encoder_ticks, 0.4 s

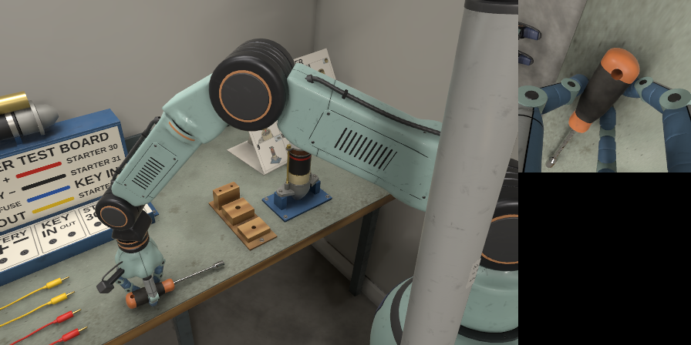R joints -42 57 81 -7 39 49, 424 392 23, 0 -1 -100, 100 -4 0, 33, tips 0 -27 148, 19 15 147, -17 14 146. Torso joints 305. Base. Camera -173 501 744, 67 -45 -59, -56 -83 -1
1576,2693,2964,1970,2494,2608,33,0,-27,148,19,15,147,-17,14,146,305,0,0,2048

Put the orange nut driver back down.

1577,2695,2970,1974,2481,2602,19,0,-17,145,14,6,144,-16,9,146,305,0,0,2048
